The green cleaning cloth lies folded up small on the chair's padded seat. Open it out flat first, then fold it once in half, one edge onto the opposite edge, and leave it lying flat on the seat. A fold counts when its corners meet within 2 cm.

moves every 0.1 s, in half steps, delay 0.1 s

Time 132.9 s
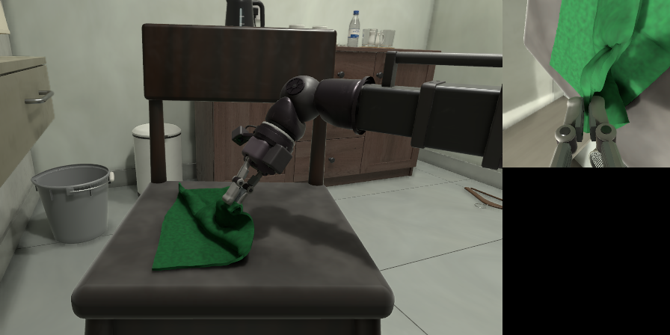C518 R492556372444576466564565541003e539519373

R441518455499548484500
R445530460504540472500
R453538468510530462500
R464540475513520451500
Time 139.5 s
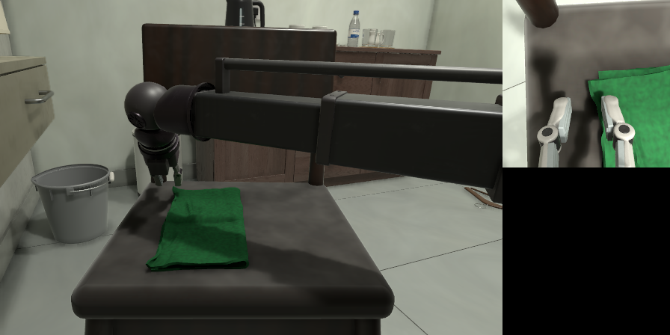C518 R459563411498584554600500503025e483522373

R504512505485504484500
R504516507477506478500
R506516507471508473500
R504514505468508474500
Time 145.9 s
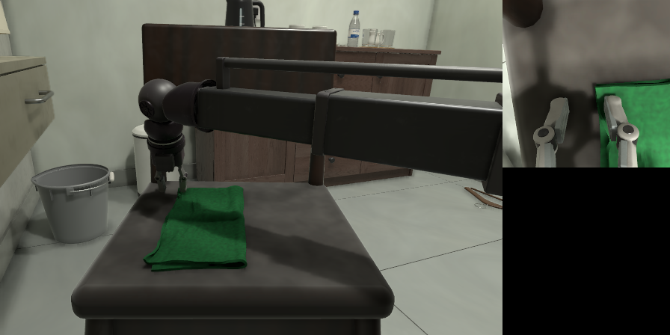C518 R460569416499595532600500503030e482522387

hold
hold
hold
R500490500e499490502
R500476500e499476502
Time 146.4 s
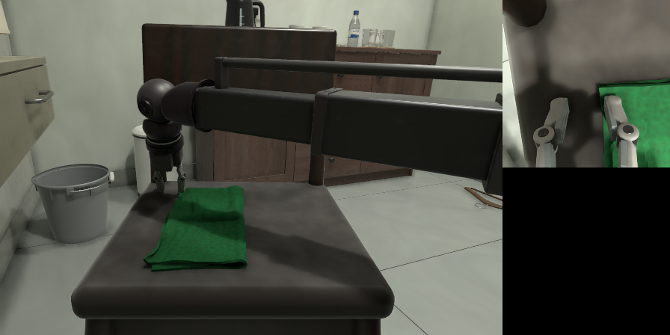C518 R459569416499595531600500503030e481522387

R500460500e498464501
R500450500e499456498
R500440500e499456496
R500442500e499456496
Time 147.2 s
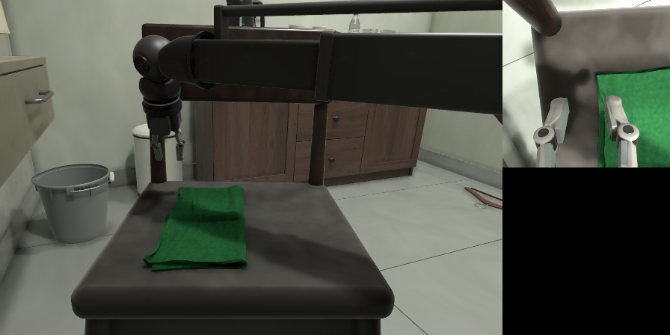C518 R459549416499595532600500503030e481503387

R500460500e499458504
hold
hold
R501502502
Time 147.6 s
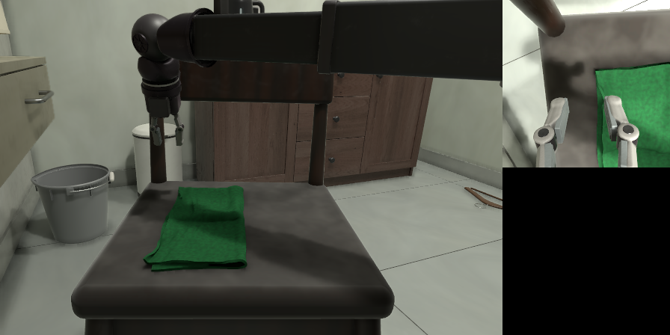C518 R459544416499595531600500503030e481497388

hold
R500498500
R499498496500500500497
R502500477497500497500
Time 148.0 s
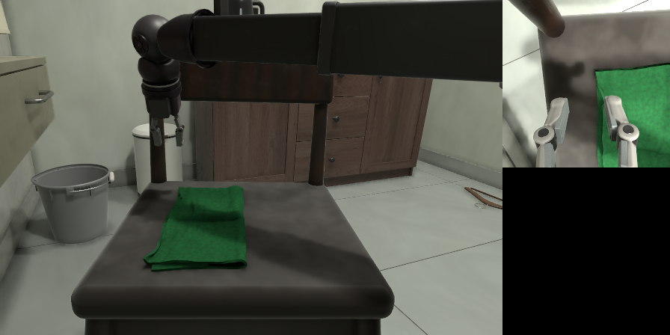C518 R459544415499595531600500503030e481497387

R505504453493500492500
R507504425490500486500
R510504405487498485500
R511504393485498484500
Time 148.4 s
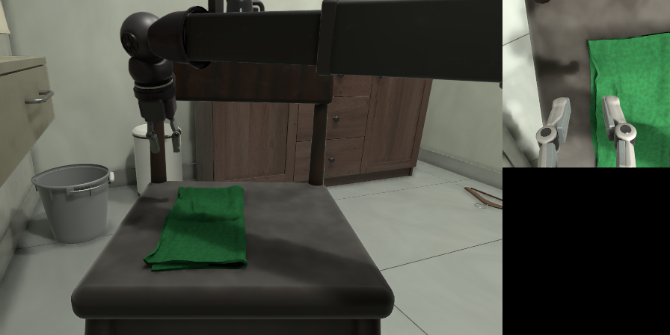C518 R460544403506597525600493503027e480497381

R510502391484500482500
R509502387482500480500
R512500388482500482500
R510496391484498482500
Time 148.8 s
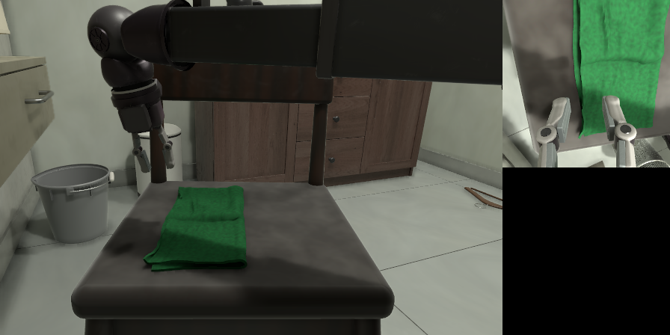C518 R463545376521597512597478506027e476497360

R509494400485498484500
R506494419488500487500
R506494442491500490500
R504498470
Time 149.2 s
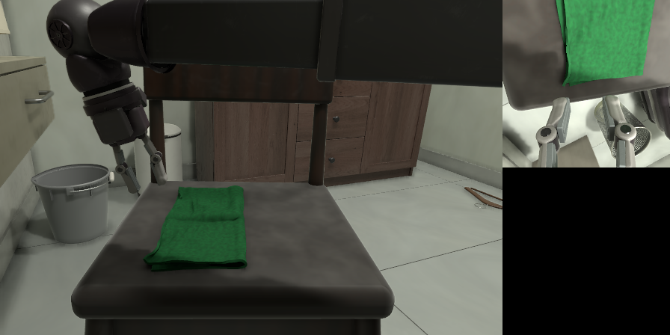C518 R465544358531595504595469509027e474497348

R502500491498500499500
R500500500
hold
hold
R500508500e499508502
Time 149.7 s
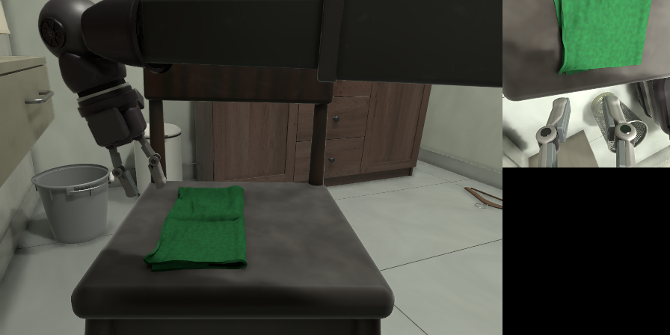C518 R465544356531595503594468509027e474497347

R500522500e498522501
R500536500e499536502
R500548500e502542501
R500558500e504544501
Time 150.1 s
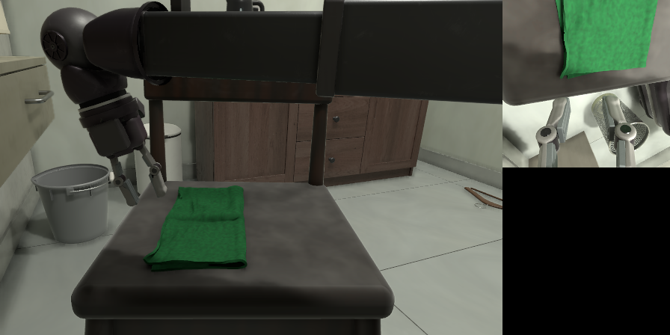C518 R465548356531595503594468509027e474502347

R500556500e502544501
R500554500e501544502
R498554501e499544502
R498554501e499544502
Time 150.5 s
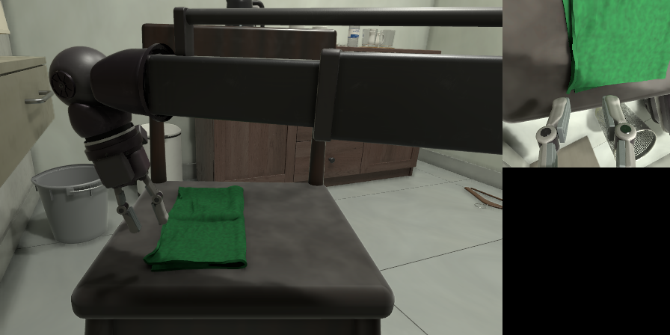C518 R465560356530595503595470509027e474514347

R500552500e498544501
R502542499e496544501
R500526500e496526501
hold
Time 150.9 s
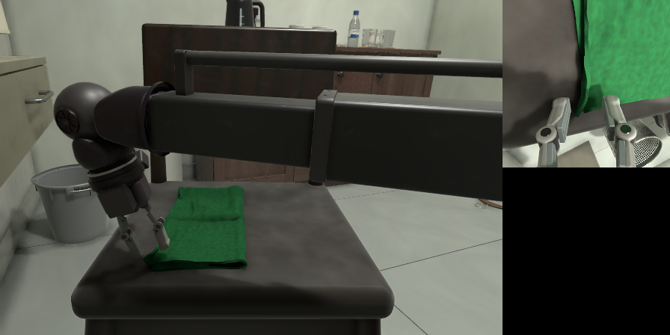C518 R465568356531595503595469509027e474522347

hold
hold
hold
R500498500500500500473
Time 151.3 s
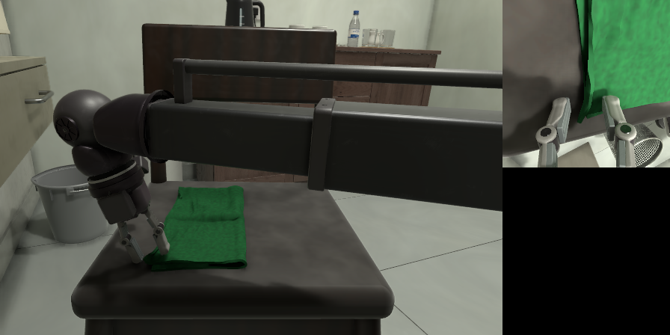C518 R465569356531595503594468509027e474523347

hold
R500500500
hold
hold
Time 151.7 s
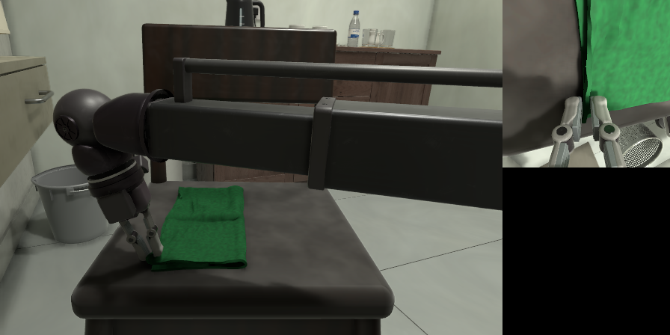C518 R465569356531595503594468509002e474522347

hold
hold
hold
R506498500516498497500
R512492499532496497500
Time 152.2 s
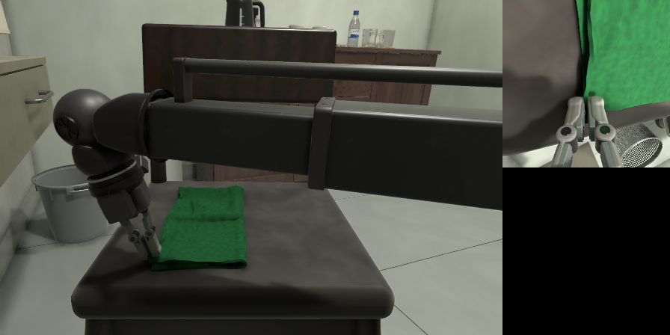C518 R465569357532595505594468509002e474522347

R518484499544494495500
R521476500551492498500
R527476500550490508500
R535476500547488520500
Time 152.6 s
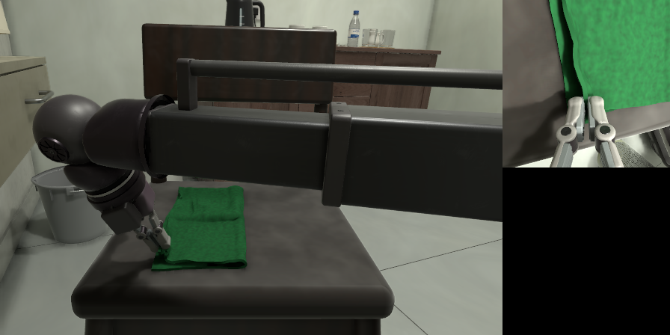C518 R470564356530586542594467502002e480522330

R540474503543486527500
R534474503536488525500
R507496496506498505500
R478520490474508481500
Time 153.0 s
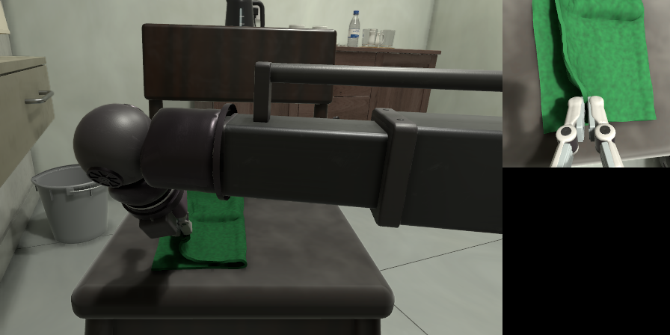C518 R476560356515578561598479503002e494522322

R467532493457514473500
R470530496450512479500
R479526500449510488500
R484520501448510494500
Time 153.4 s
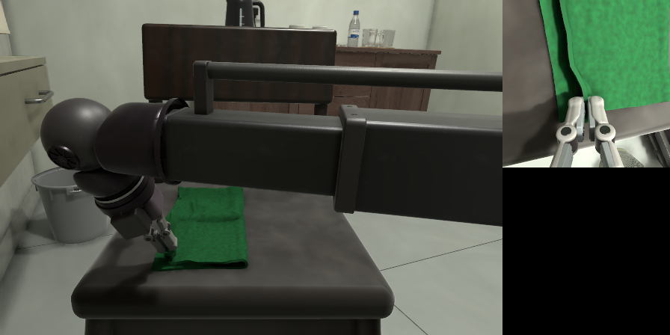C518 R470566355531589534594466504002e481523331

R488512501455510496500
R490506501464506498500
R494502500481502499500
R498500501494502500500
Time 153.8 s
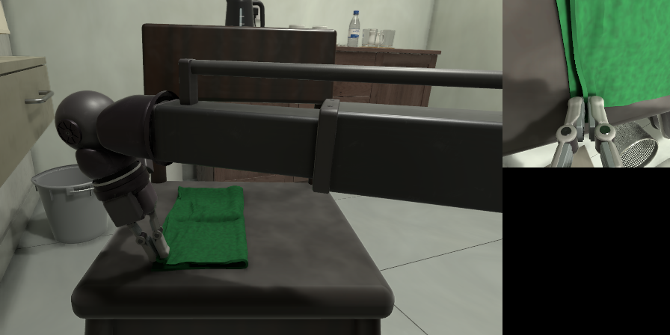C518 R468568355534594504593466509002e475523345

hold
hold
R500500500500500500528
hold
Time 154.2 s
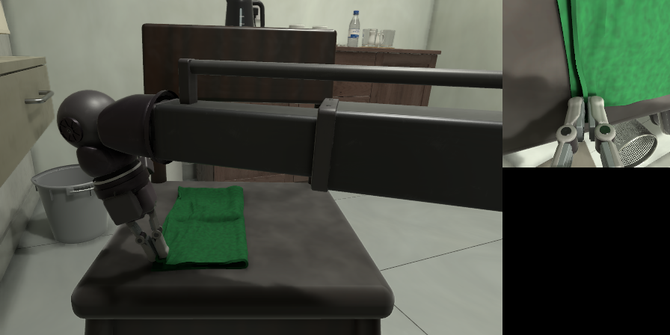C518 R468568355534594503593466509005e475523346

hold
hold
hold
hold
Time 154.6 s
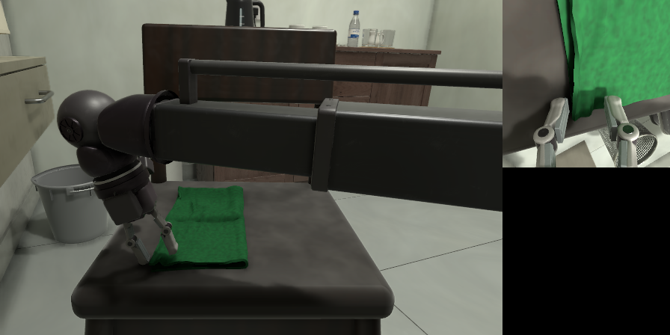C518 R468568355534594503593466509030e475523346

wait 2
R502500499507498502500
R503502495519496507500
R502500493527496513500
R502498493529494514500
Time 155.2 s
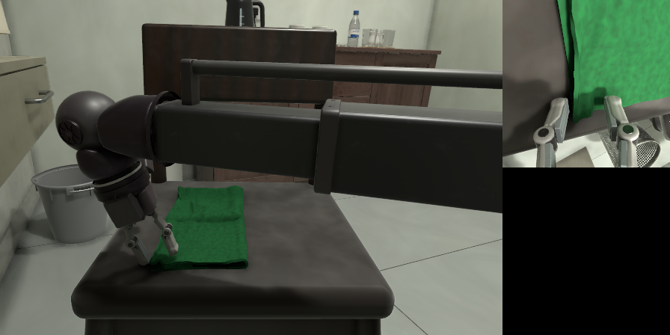C518 R468569355532594509594467508030e477523343

R502498493526494519500
R502502493520494525500
R502502493513494530500
R500500494509494533500
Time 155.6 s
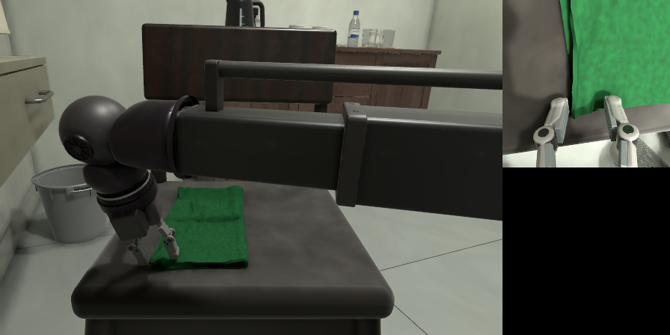C518 R468569353517594528598480507030e485523334

R495498497506496527500
R487500498501498516500
R476502496496498507500
R472502498494500502500
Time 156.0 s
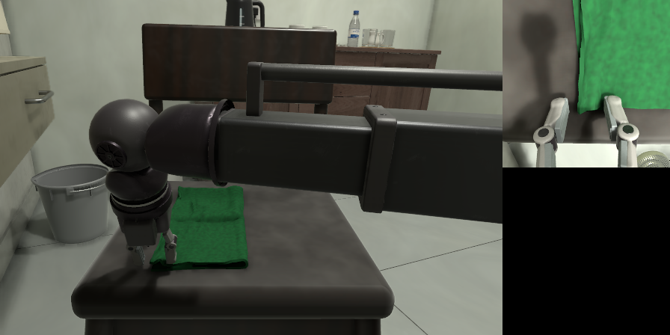C518 R467569352498595533600499509030e493523331

R479502498
R492500500498500501500
hold
hold
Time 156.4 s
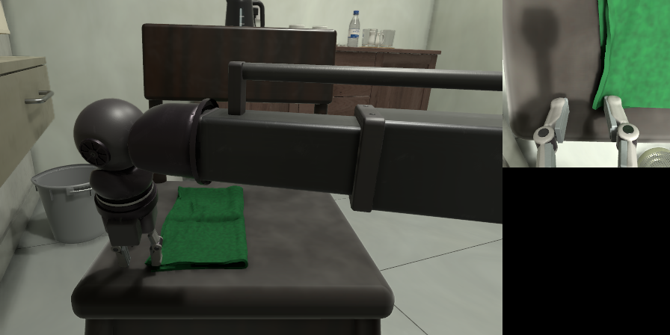C518 R463569352497595530600500510030e489523331

hold
R500496500
R500486500e498486501
R500470500e498472501
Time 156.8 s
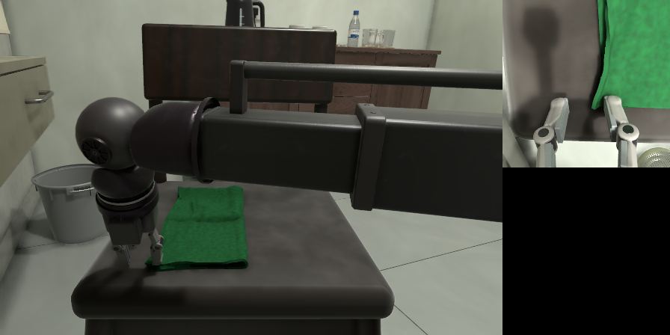C518 R463569352497595530600500510030e489522331

R500456500e498460499
R500446500e499456496
R500442500e499456496
R500442500e499456496
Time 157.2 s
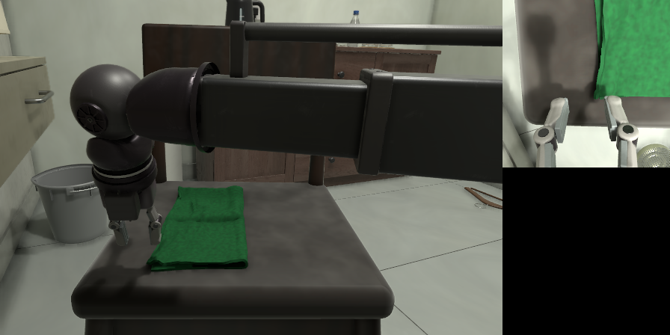C518 R463560352497595531600500510030e489514331

R500444500e499456498
R500444500e498456501
R500444500e498456501
R500446500e498456501
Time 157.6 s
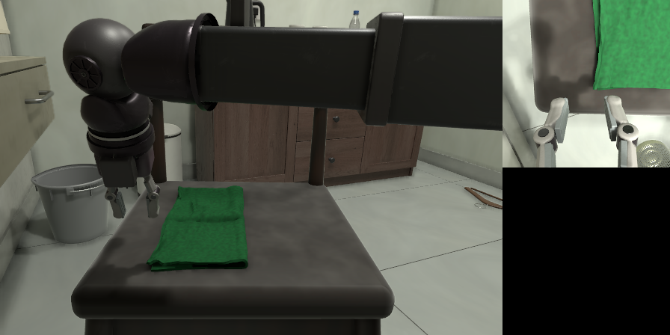C518 R463549352497595531600500510030e489504331

R500448500e498458501
R500454500e499456502
R500468500e499466504
hold
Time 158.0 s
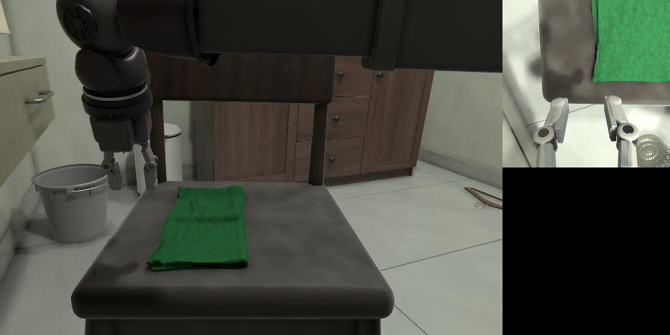C518 R463540352497595530600500510030e489494331

hold
hold
hold
hold
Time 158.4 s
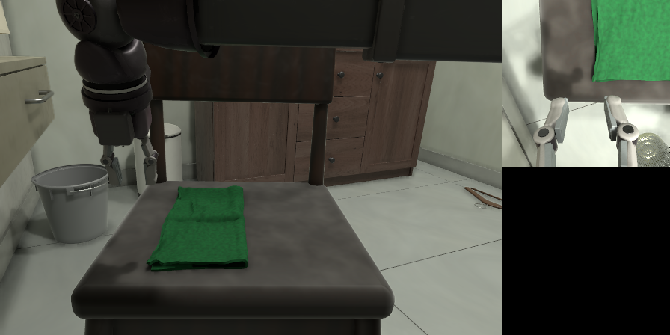C518 R463539352497595530600500510030e489493331

hold
hold
hold
hold
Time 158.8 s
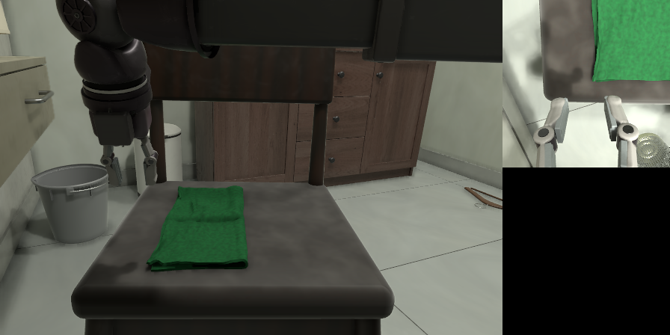C518 R463539352497595530600500510030e489493331

hold
hold
hold
hold
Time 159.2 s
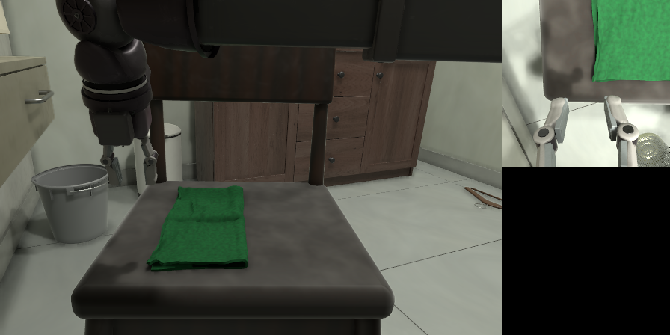C518 R463539352497595530600500510030e489493331

done
